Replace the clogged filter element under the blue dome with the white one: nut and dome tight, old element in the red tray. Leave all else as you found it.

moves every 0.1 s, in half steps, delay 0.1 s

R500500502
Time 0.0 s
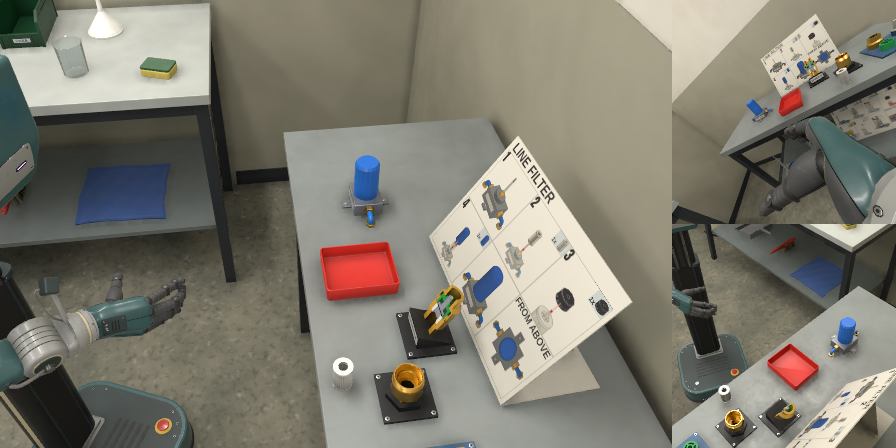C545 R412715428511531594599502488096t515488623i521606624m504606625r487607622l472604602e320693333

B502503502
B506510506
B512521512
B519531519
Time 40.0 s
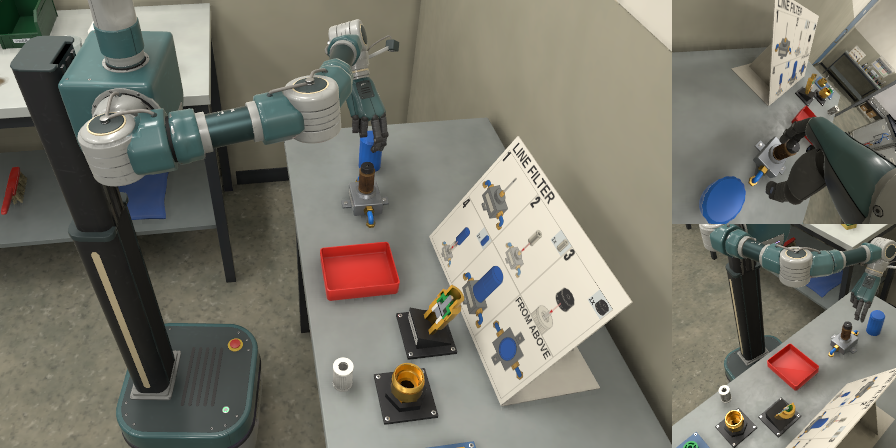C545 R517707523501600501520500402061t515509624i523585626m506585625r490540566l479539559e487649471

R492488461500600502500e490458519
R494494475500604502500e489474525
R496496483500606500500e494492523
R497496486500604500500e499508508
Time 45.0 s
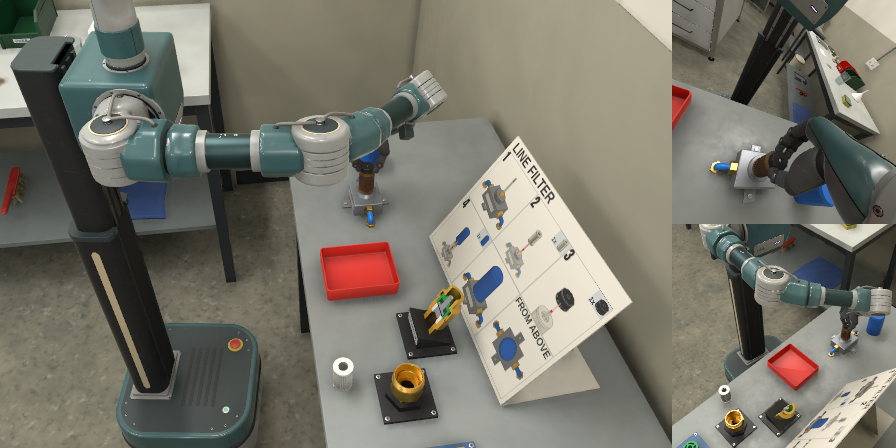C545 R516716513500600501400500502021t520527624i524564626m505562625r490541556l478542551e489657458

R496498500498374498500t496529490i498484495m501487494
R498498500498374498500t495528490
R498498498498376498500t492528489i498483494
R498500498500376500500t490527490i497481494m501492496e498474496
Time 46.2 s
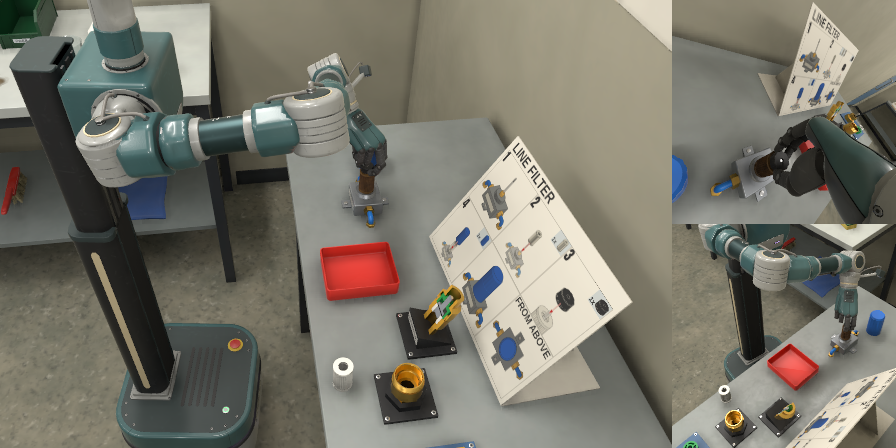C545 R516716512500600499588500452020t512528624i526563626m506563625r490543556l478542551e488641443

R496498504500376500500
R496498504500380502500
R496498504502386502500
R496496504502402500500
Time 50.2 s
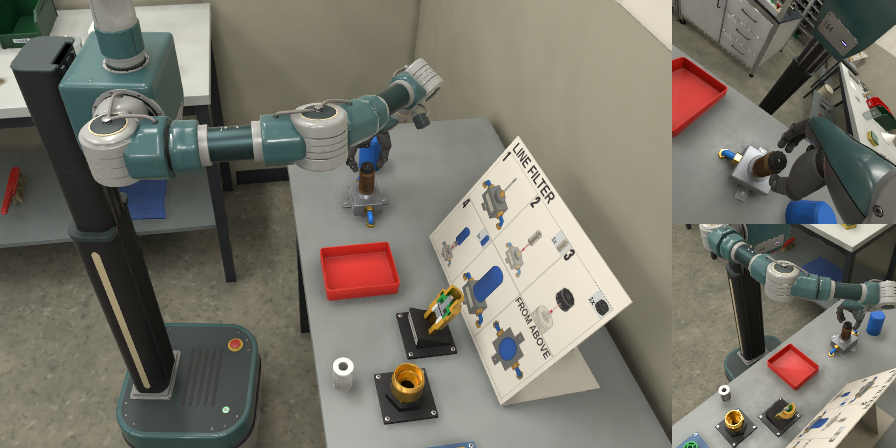C545 R516716513500600499402500518041t515519624i524574625m507575625r490540566l479539559e490657451

R498500500502614498500
R496498500502598498500
R496496502502556500500
R498498504
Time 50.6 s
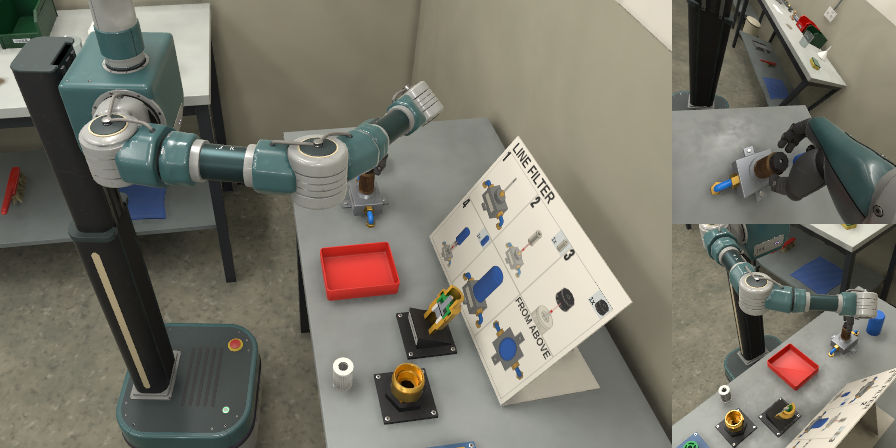C545 R516715512500600499431500573041t515519624i524574625m507575625r490540566l479539559e488657432

hold
hold
Rt500504500i500496500m500496500
Rt500510500i500491500m500491500
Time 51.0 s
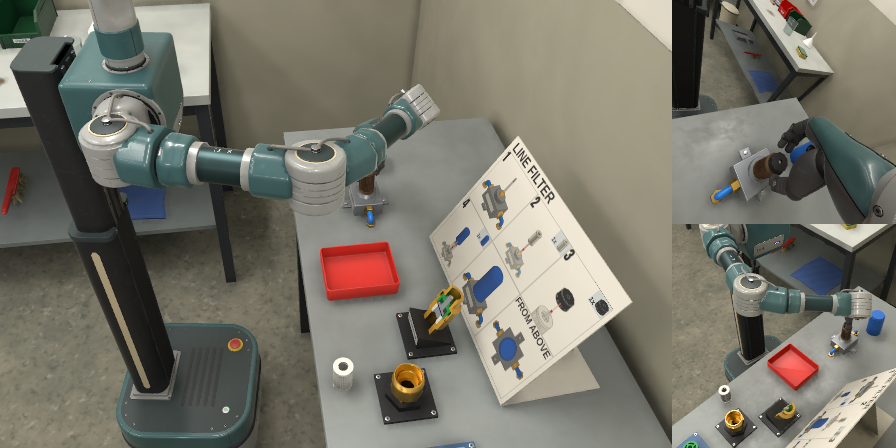C545 R516715513500600500433500574039t515520624i524573625m507574625r490540566l479539559e488657432

Rt500511500i500489500m500489500e500488504
Rt500511500i500489500m500489500
Rt501504499i500500499m500501500
Rt502514495i499496498m499498498r500500497l500500498
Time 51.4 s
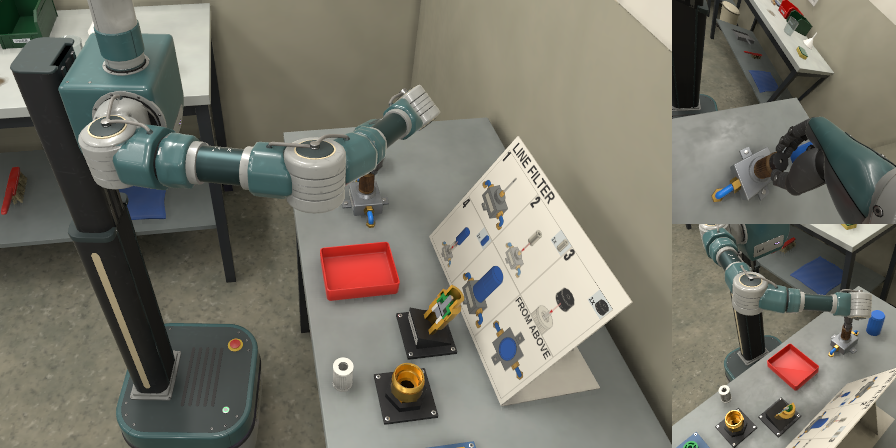C545 R516715513500600500433500574023t514526625i524565626m507564626r490540566l479539559e488655432

Rt503525490i498492496m499493495l501500497
Rt503526490i498489496m499491495r500500497
R496498504500482500500t503527491i498486496m500489496r500500497l501501498
R496498504500440498500t503526491r500500497l501501498
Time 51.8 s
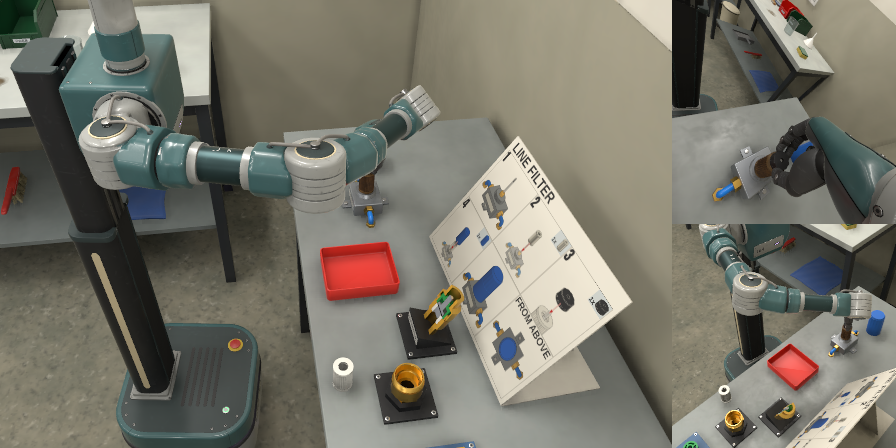C545 R516716512500600500430500571021t515529624i524565625m506564624r490540562l479539556e488655433

R495498506500402498500r500500497l500500498
R493500505500384500500r500500497l500500498
R494500503498382500500
R494500503498382500500t501526490r500501497l500501498
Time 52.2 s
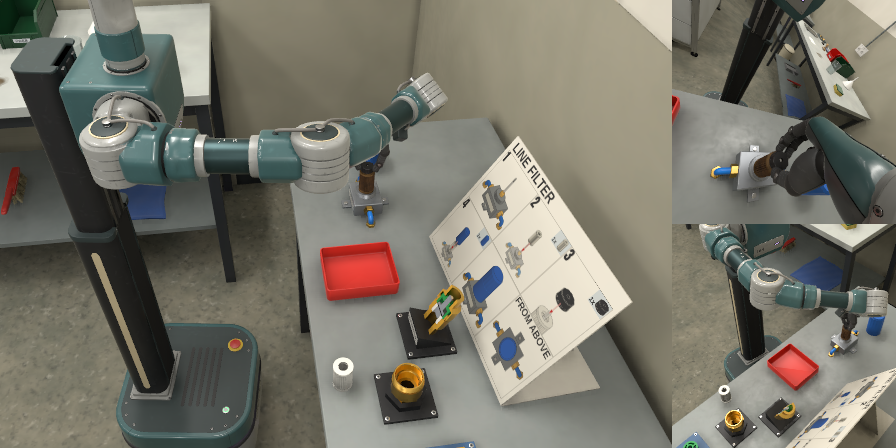C545 R516716513500600501400500505021t516528624i524565625m506564624r490540559l479540553e490657454

R494498501498380500500
R494498501498380500500
R496498502498382500500t500526490r500501499l500501499e491472547
R496500502498382500500
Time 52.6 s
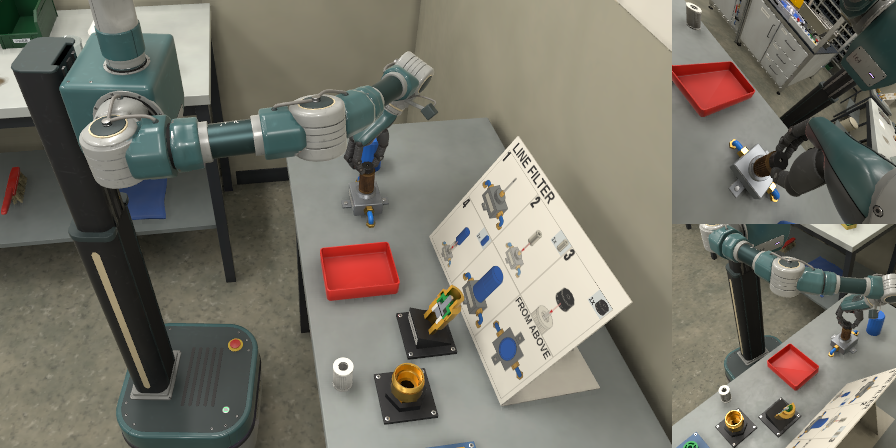C545 R516716513500600501423501436021t517529624i524565625m506564624r490541557l478541552e488653467

R496500502498382500500e499486494
R496500502500380500500r500501499e507506475
R496500502500382500500e508504461
R496500502500382500500e507502444
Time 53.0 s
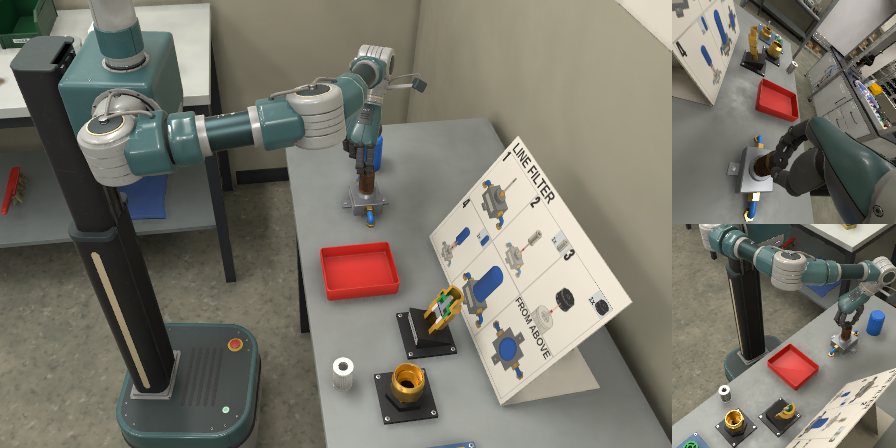C545 R516716513499600500496500400021t516529624i524566625m506564624r490542556l478542551e489651463

R498500502500382500500
R498500502500382500500t499525491r499501500
R498500502500382498500
R498500502500382500500
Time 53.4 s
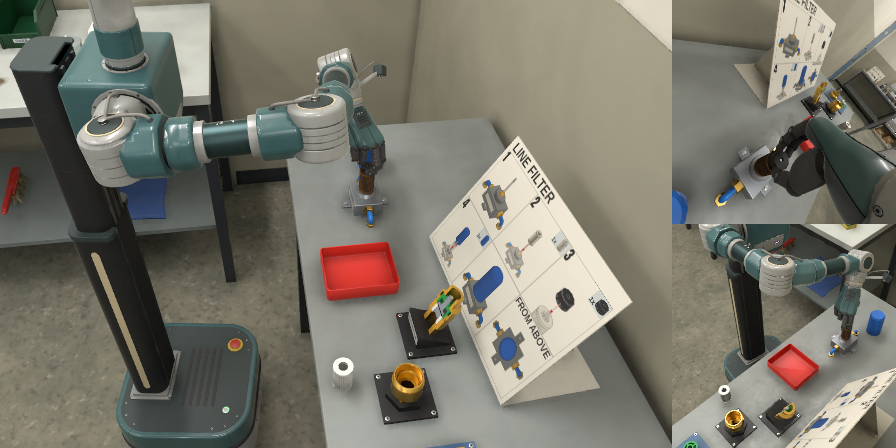C545 R516715513500600500572500430021t514529624i524565625m506565625r490543556l478542551e489646449

R498500502500382500500
R498500502500382500500
R498500502502384500500
R498500502502386502500t504525491
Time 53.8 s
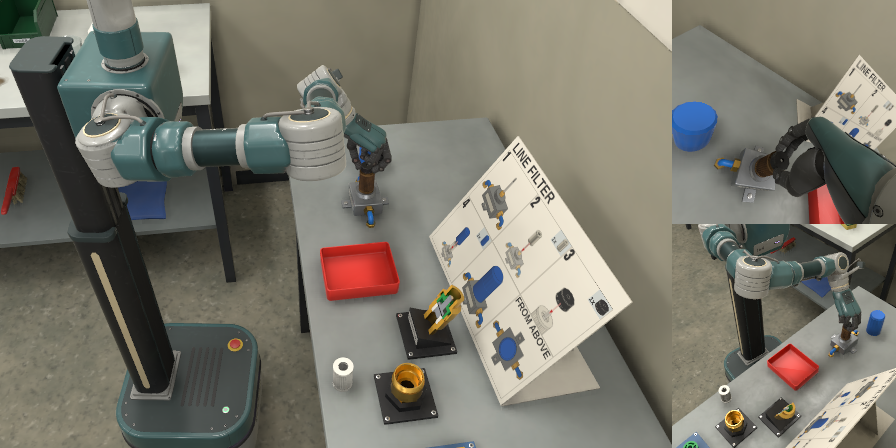C545 R516715513500600499600500508021t513529624i524565625m506565625r489543556l478542551e486643429

R498500502500392500500
R498502502500408500500
R498502502500420502500
R498500502502430502500e491490485
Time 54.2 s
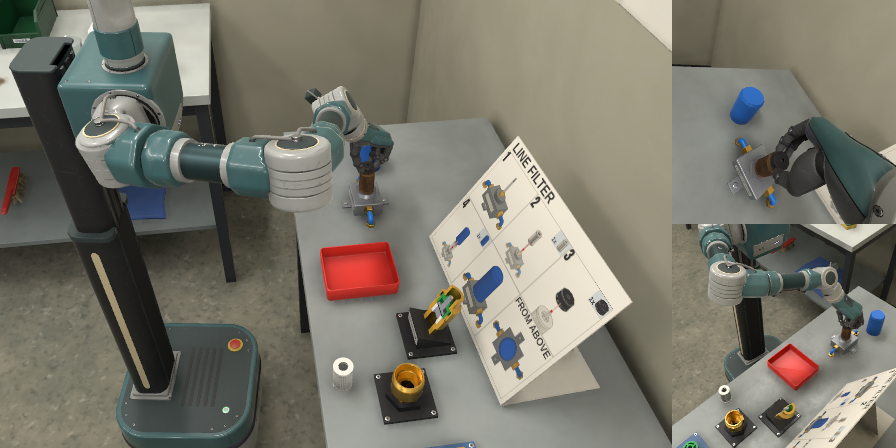C545 R516715512500600499565501576021t513529624i524565625m506565624r489543556l478542551e482642417

R500500502502456500500
hold
hold
hold
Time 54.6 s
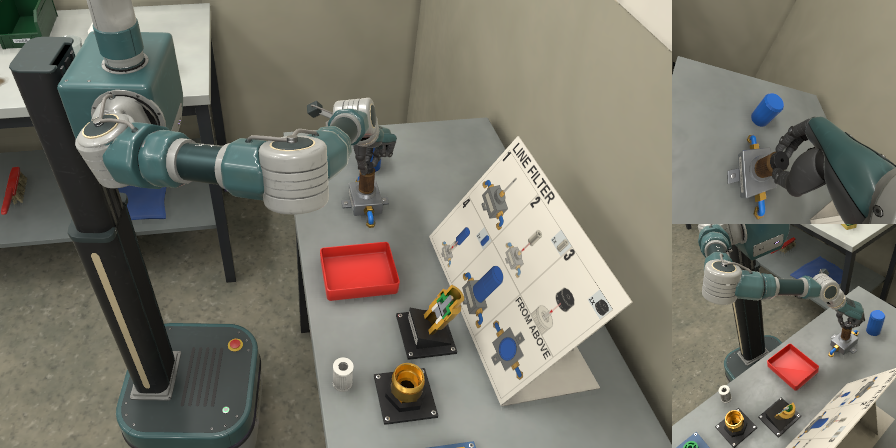C545 R516715512500600500549500587021t514529624i524565625m506565624r489543556l478542551e481641416

Rt502513496i499493498m500494498
R498498504t500501500i500500501m500499500
Rt500499500i500501500m500501500
R498498502500502500500t500499500i500502500m500502500
R498500502500512500500t500499500i500502500m500503500
R496500502500528500500t500499500i500503500m500503500
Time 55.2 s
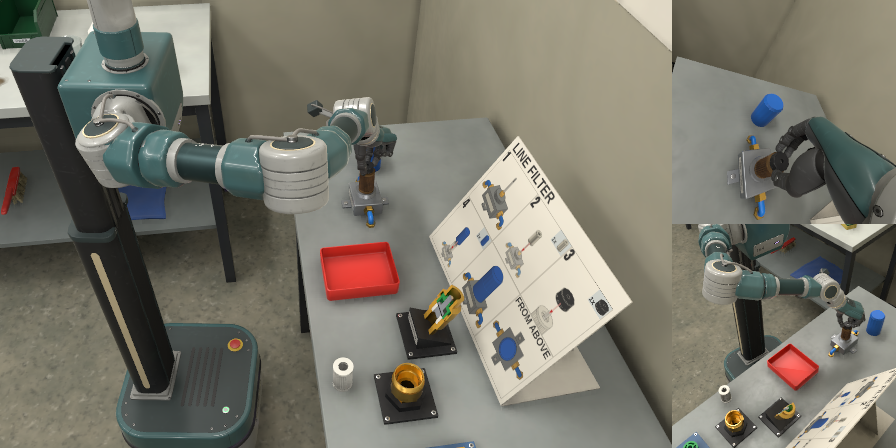C545 R516715512500600500550500587026t514526624i524567625m506566625r489543556l478542551e481641416

R496500504498552500500t501493500i500507500m500507500r500498503l501498502e507518509
R498500502498574500500r501497504l501498503e513534513
R500500502500588498500r500498506l501498504
R498500504500600498500l500499505
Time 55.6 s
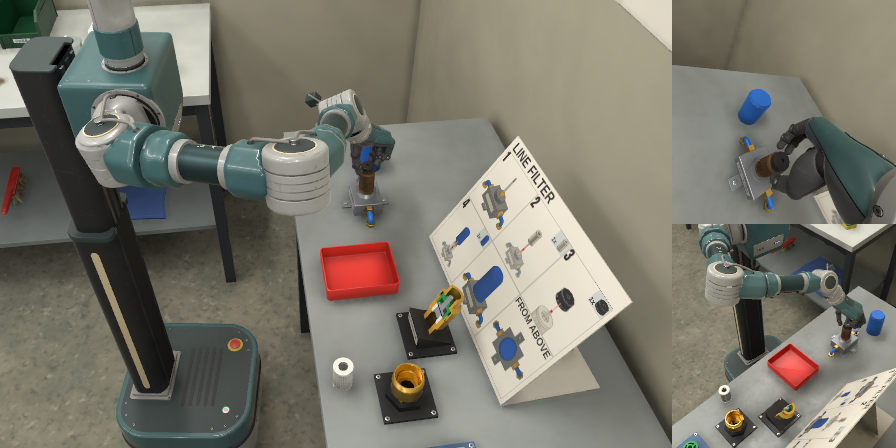C545 R516715512499600500581501559039t514520624i524573625m506573625r490540560l479540554e483645420

R498500504498610500500
R498500504498614500500m500501501r500500502l500500503
R498500502498616500500r500500502
R496500502498616500500r500500502
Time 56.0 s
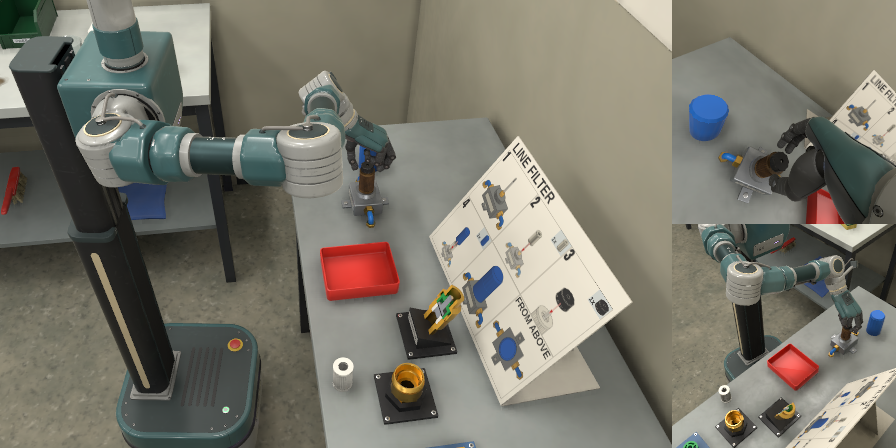C545 R516715513500600501597501475041t515519624i524574625m506575626r490540564l478539559e488647437

R496500502496614500500t500501500r500500502e508516597
R496500504498614502500
R496500502498614502500
R496500502498614502500e497528572
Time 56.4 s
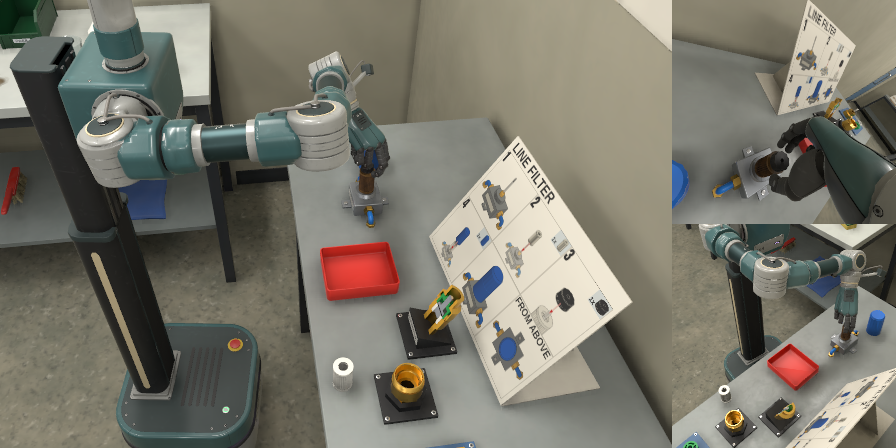C545 R516715513500600501548501412040t515519624i524574625m506575626r490540566l478539559e489651455

R496500502498614502500e493508568
R496500502498614500500e490492557
R498500500500614500500e492490543
R498498500500614500500e493500525
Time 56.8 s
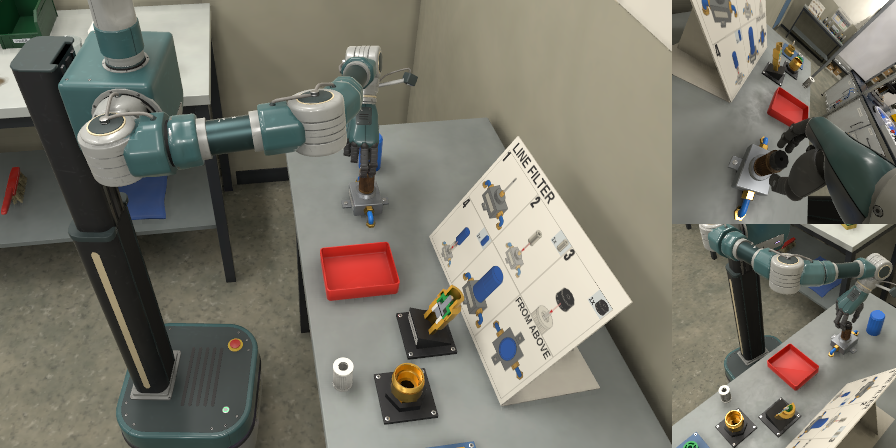C545 R516716513500600500478500402040t515520624i524574625m506575626r490540566l478539559e488651467

R498498500500614500500
R498500500500612500500
R498500498500612500500
R498500498500614500500
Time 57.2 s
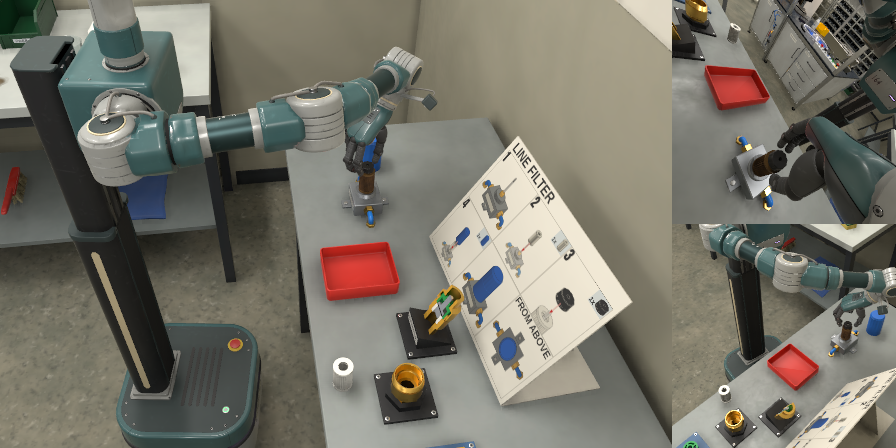C545 R516716513500600500414500449040t515520624i524574625m506575626r490540566l478539559e489655465

R498500498500614500500
R498500498500614498500e508504402
R498498498502614498500
R498498498502614498500
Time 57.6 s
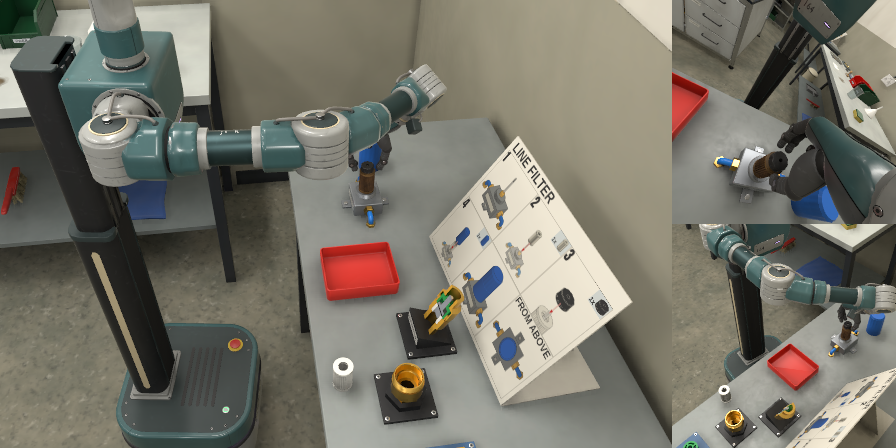C545 R516716513500600499404500528040t515520624i524574625m506575626r490540566l478539559e490656446

R498500500502596500500
R496498502502554500500
R496498504502518500500
hold
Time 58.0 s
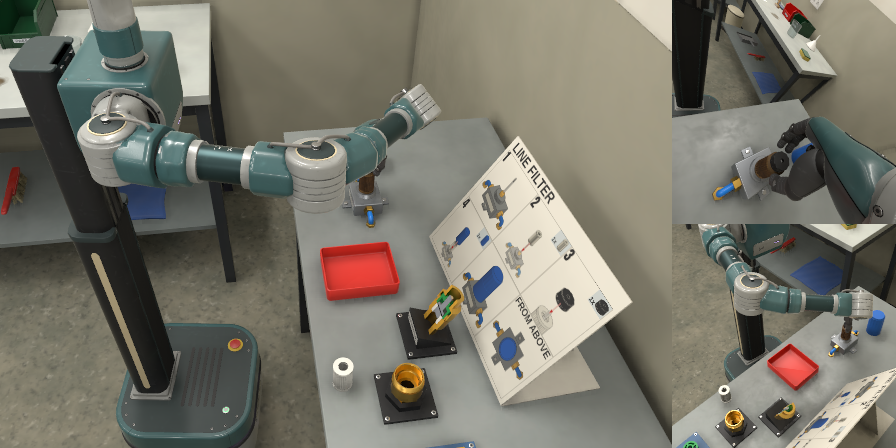C545 R516715512499600500433500574040t515520624i524574625m506575626r490540566l478539559e488656432

hold
R498500500t500504500i499495500m500495500
Rt500510500i499489500m500489500
Rt500511500i500487500m500487500
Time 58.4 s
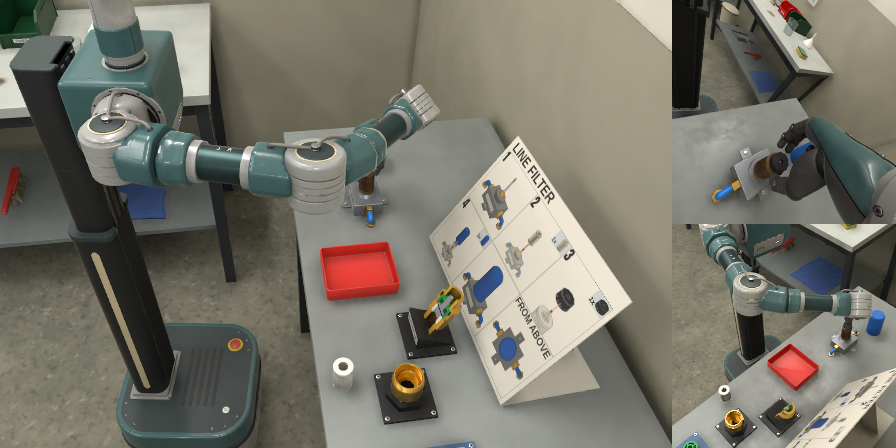C545 R516715513499600500433499574035t515522624i524571626m506572626r490540566l478539559e488656432

Rt500511500i500494499m500494499
Rt501502499m500498499
Rt502513496i499493498m500494497r500500498l501500499
Rt503523492i498487496m499488495r500500497l501500497
Rt503528490i498484495m499486494
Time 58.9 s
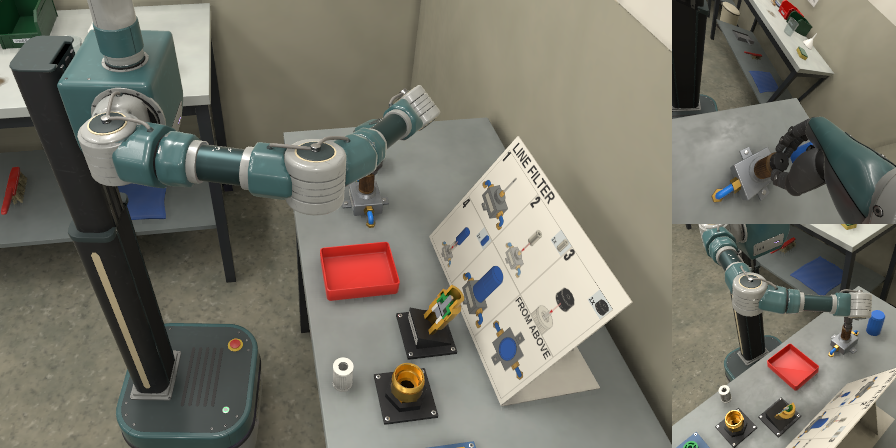C545 R516716512500600500433499574022t515527624i524564625m506564625r490540564l479539558e488656432

R498498502500482498500r500500497l501500497
R498500504500440498500t503528490i497485495m500487494r500500497
R498500504500402500500m500486494l501501498
R496498504498386500500r500501497l500500498
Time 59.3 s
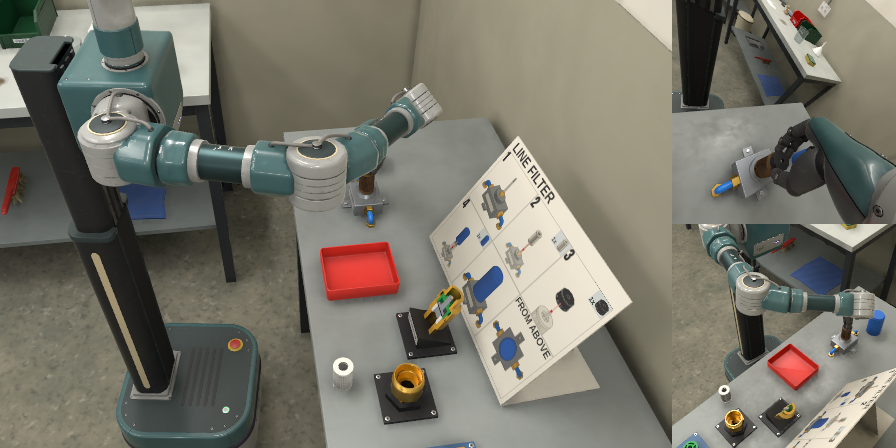C545 R516716512500600501415500553020t515528624i524563625m506563625r490540561l479539555e490657443

R496498504498382500500
R496498502500382500500m500487495r500501497l500500498
R496498502500382500500
R496498502498382498500
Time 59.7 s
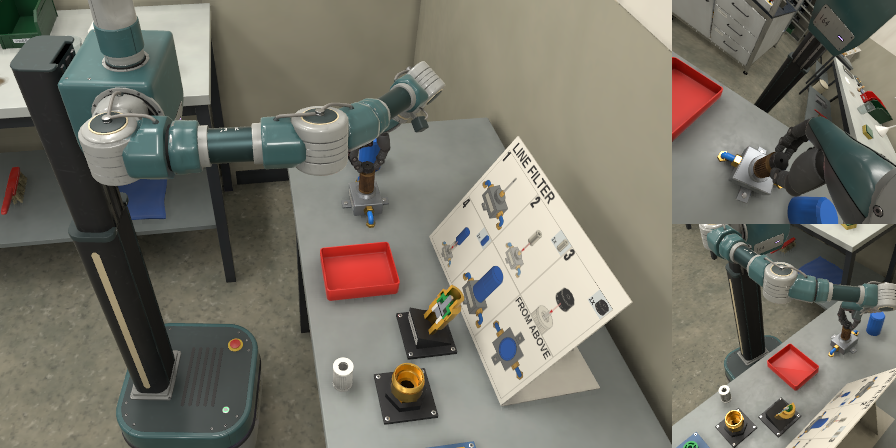C545 R516716512499600501407500463020t517528624i524564625m506563625r490541558l479540552e489656463

R498498502498382498500t500528490r500501499l500501499e490468543
R498500502498382500500
R498500502498382500500e498484496
R498500502500382500500r500501499l500501499e507504475
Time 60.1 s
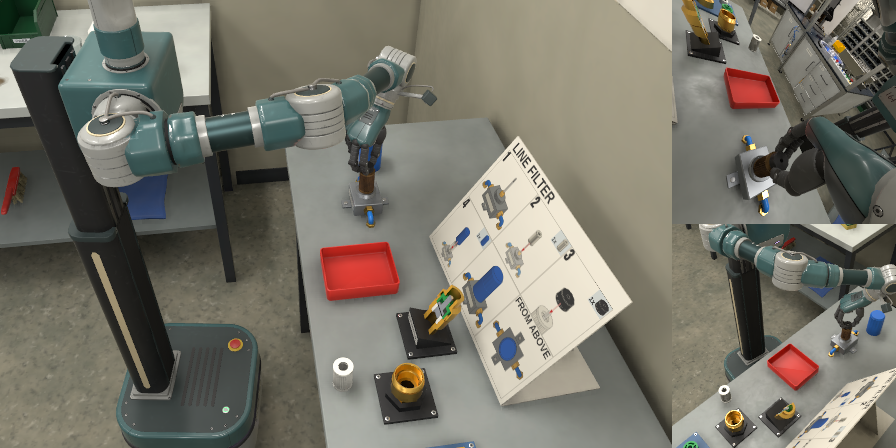C545 R516715512499600500466500406020t517528624i524564626m506563626r490542557l478540551e488651467

R498500502500382500500e508506459
R498500502500382498500e507500444
R498500502502382498500
R498500502502382498500
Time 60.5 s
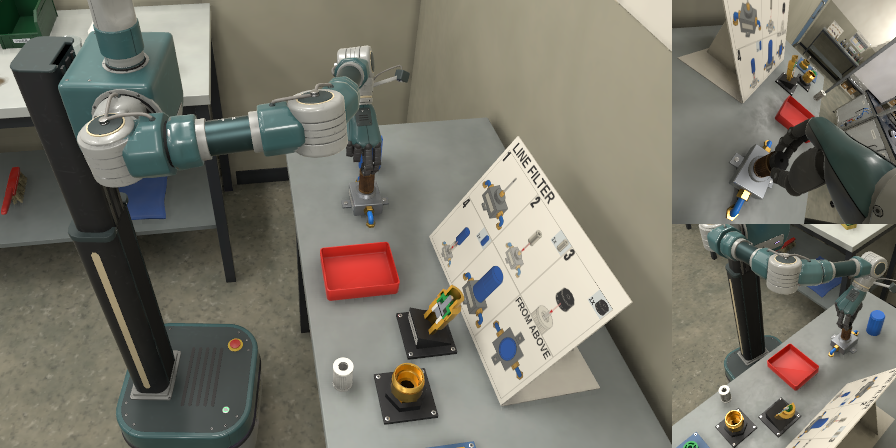C545 R516715512500600500537500407020t516528624i524564626m506563626r490542556l478541551e489650456

R498500502500382500500
R498500504500384500500
R498500502500384500500
R498500502502384500500
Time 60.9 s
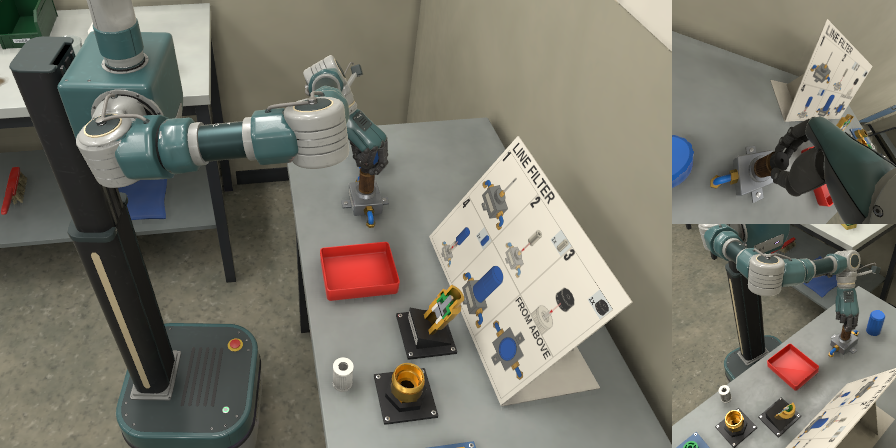C545 R516715512500600500594500466020t515528624i524564625m506563626r490542556l478541551e488643439

R498500502500384500500
R498500502500386500500
R498500502500392500500
R498500502502406502500
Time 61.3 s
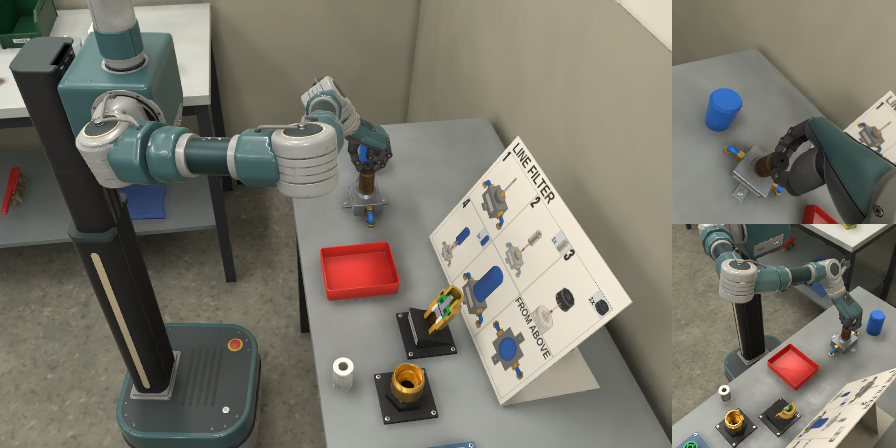C545 R516715512500600499589500546020t515528624i524564625m506563626r490542556l478541551e483643421

R498500502502420502500
R498500502502432500500e492492483
R498500502502458500500
R500500502500484500500
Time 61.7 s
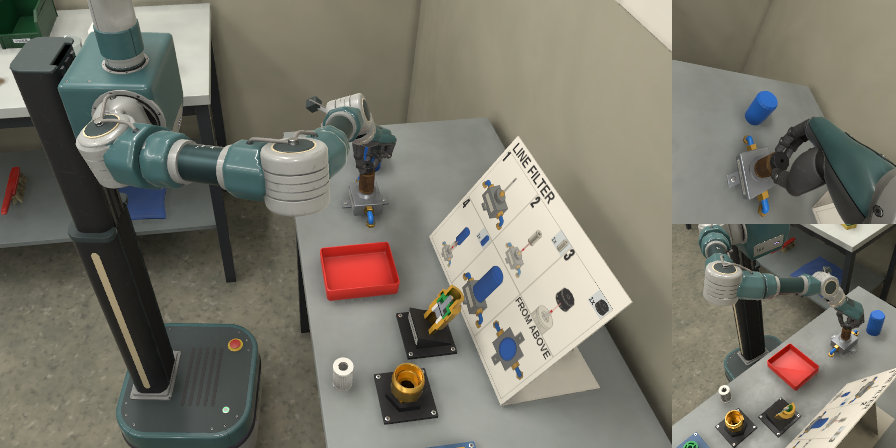C545 R516715512500600500550500587020t515528624i524564625m506563626r490542556l478541551e481641416

hold
hold
R498500502500500500500
hold
Rt500514496i499492498m500493497
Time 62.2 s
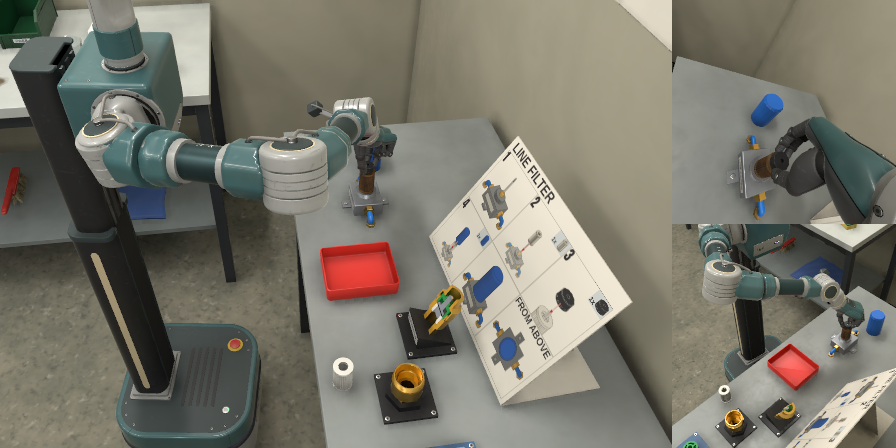C545 R516715512500600500549500587021t515528624i524564625m506563626r490542556l478541551e481642416

R498498502t500499500i500499500m500499500
Ri500501500m500501500
R498498502t500499500i499502500m500502500
R498498502500508500500t500499500i499502500m500502500
R498498502500520500500t500498500i500503500m500503500e499484506
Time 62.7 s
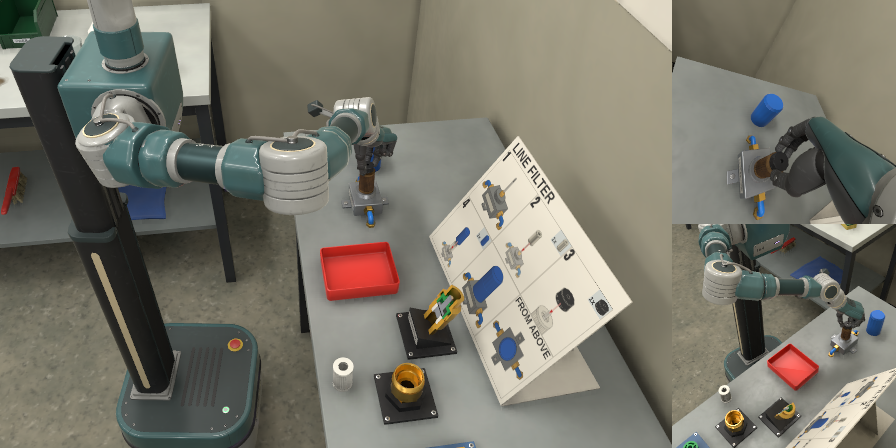C545 R516715512500600500551500586026t515525625i524566626m506566626r490542556l478541551e481641416

R496500502498540500500t500493499i500508499m500509499r500500503l500499501e503500508
R496500504498562500500t500494500r500499504l501498505e509532507
R496502504500580500500r500497504l500499504
R500500502500594498500t500499500r500498505l501499506
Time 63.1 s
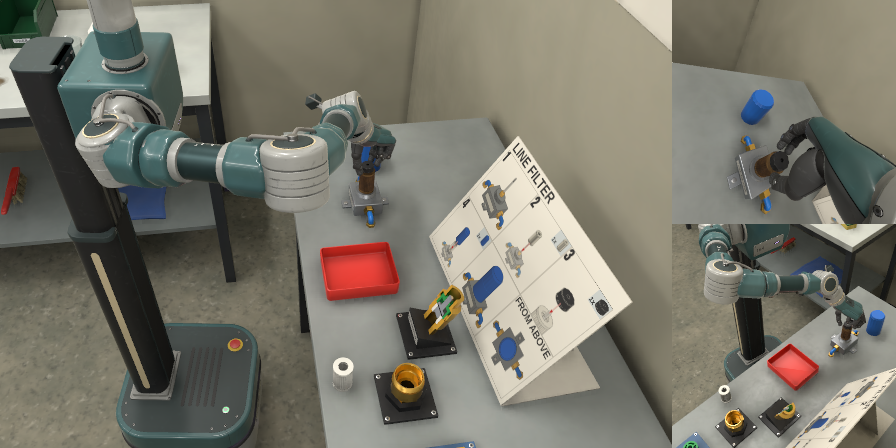C545 R516715512499600500575501566039t515519624i524574625m506574625r490542559l479540554e483644418

R500500504498606498500r500499505
R497498506498612500500r500501503l501500504
R498498504498616500500r500500502l500500502
R496500502498616500500r500500502
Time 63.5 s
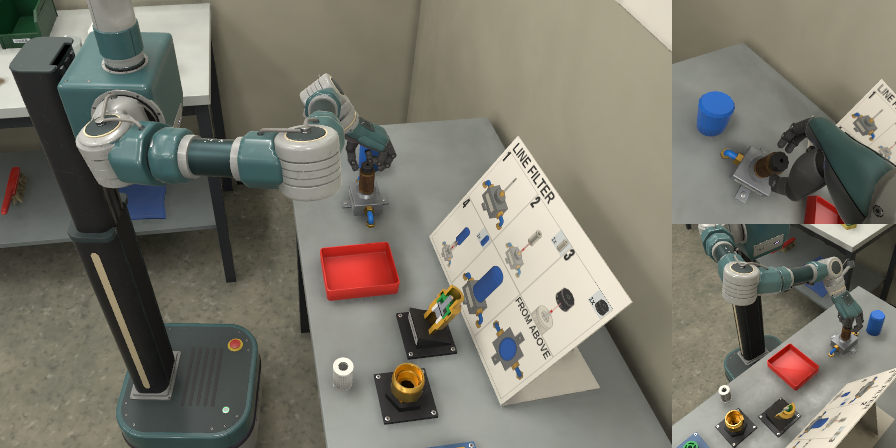C545 R516715513499600501600501496041t515519624i524574625m506575625r490540565l479539559e488645435

R496500502498614500500
R496500502498614500500e505508595
R496500504498614500500
R496500504498614502500
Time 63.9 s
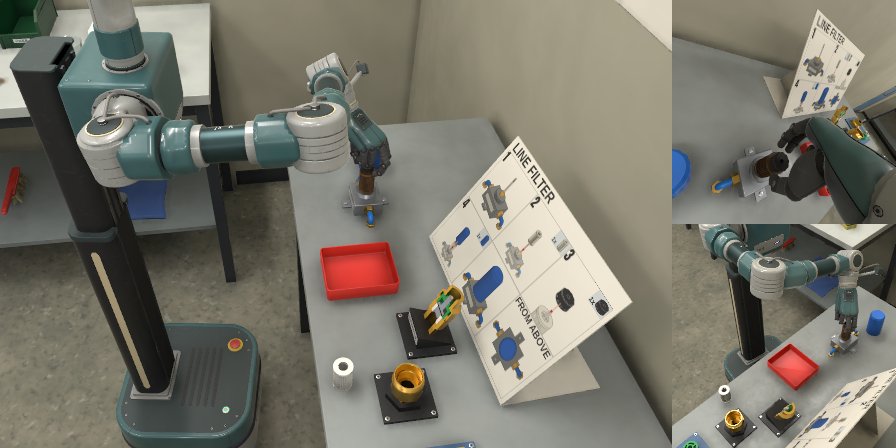C545 R516715512501600501565500424041t515519624i524574625m506575625r490540566l479539560e489648454

R496500502500614502500e497532566
R496500500500614502500e494510560
R496500500498614500500e491492553
R498498502500614500500e492496537
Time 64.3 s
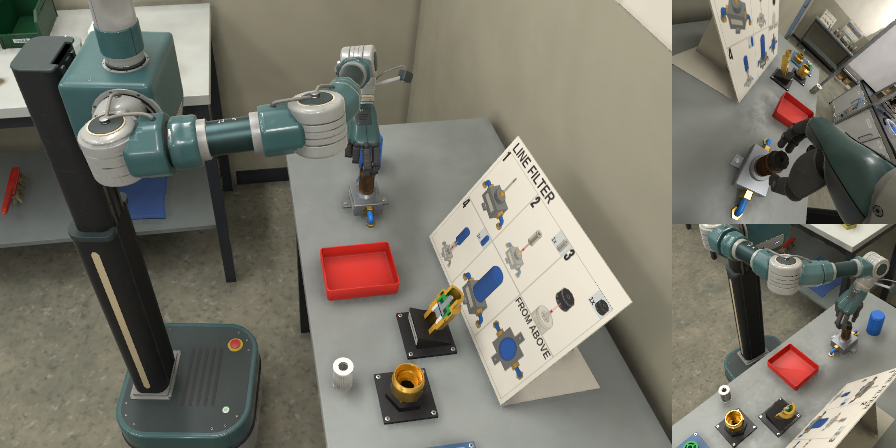C545 R516715513500600500478500402041t515519624i524574625m506575625r490540566l479539560e488651466

R498498502500614500500
R498500500500614500500
R498500498500612500500
R498500498500612500500
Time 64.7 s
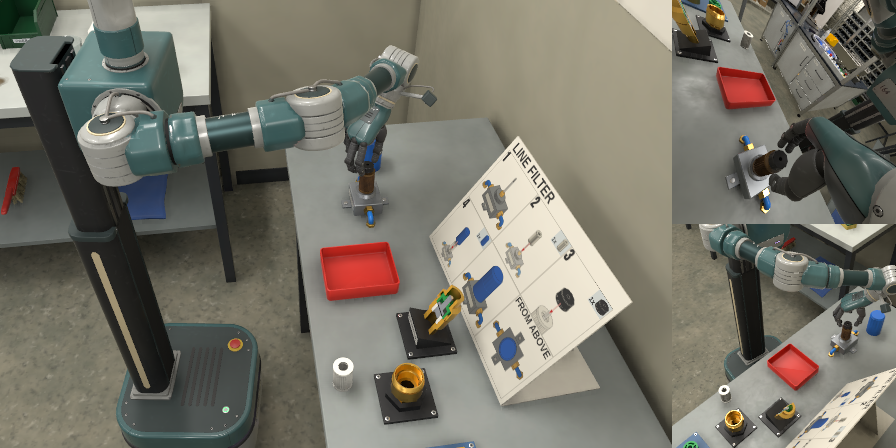C545 R516715513500600500419500441041t515519624i524574625m506575625r490540566l479539560e488655466

R498500498500614500500
R498500498502614500500
R498500498502614498500
R498500498500614498500
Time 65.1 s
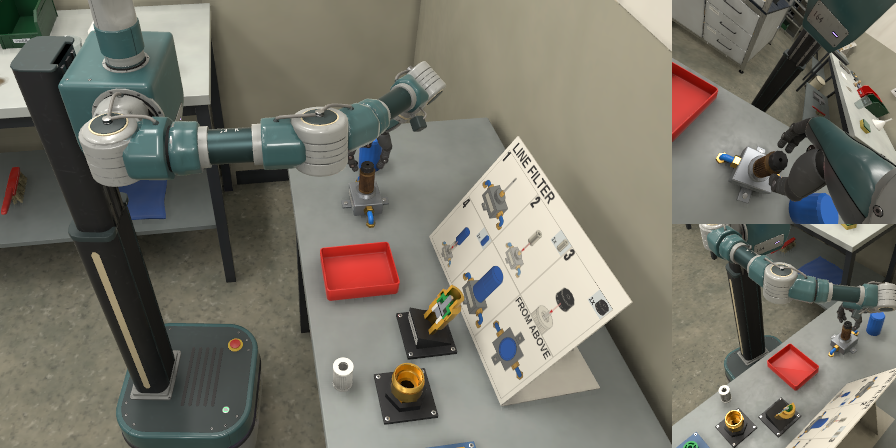C545 R516715513500600500402500518041t515519624i524574625m506575625r490540566l479539560e490658448

R496498500500610500500
R496498502502576500500
R496498502502534498500
R498500504502508498500
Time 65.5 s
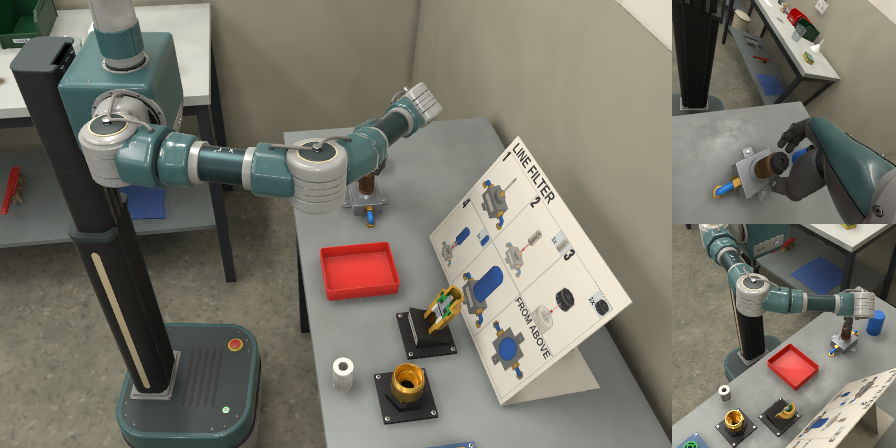C545 R516715512499600500432500574041t515519624i524574625m506575625r490540566l479539560e488657432

hold
Rt500501500m500499500
Rt500507500i500494500m500493500
Rt500511500i500489500m500488500
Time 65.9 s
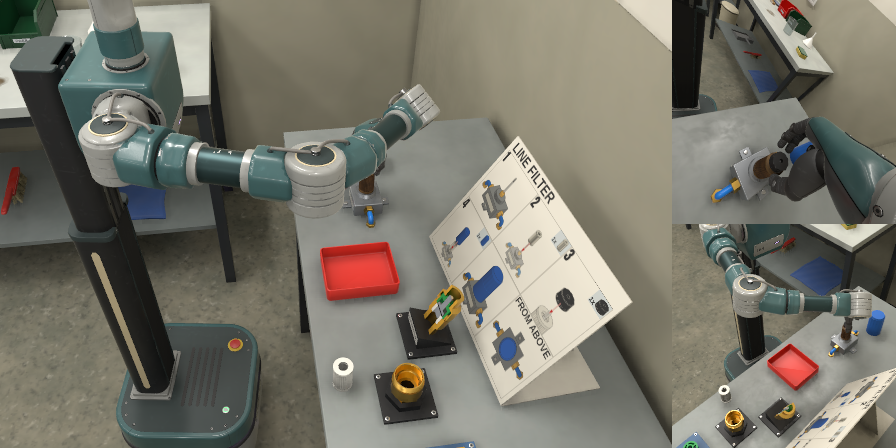C545 R516715513500600500433500575039t515520624i524574625m506574625r490540566l479539560e488658432

Rt500511500i500489500m500488500
Rt500504500i500492500m500496500
Rt501507498i499500499m500499498r500500499l500500499
Rt502518494i498496497m500494496r500500497l500500497
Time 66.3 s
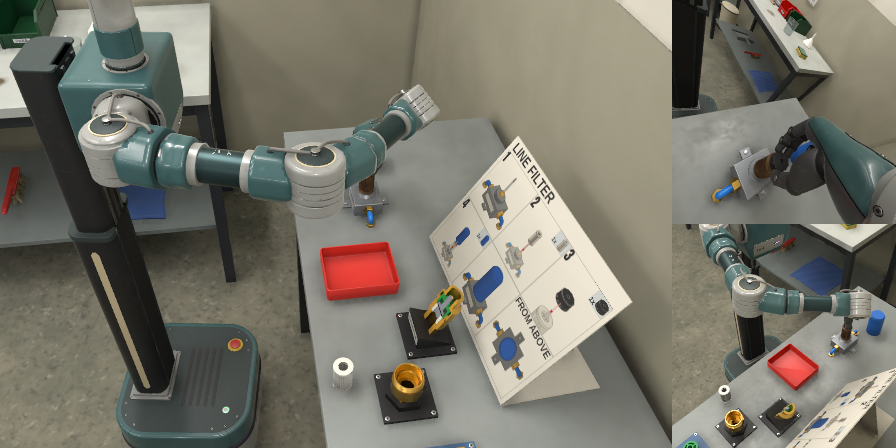C545 R516715512500600500433500574023t515527624i524566625m506565625r490540566l479539559e488657432

Rt503527490i498491496m500490495l501500497
R496498504500496500500t502525491i498489497r500500497
R496498504500462500500t502525491i498487497m499487495r500500497l501501498
R496498504500418500500l500500498
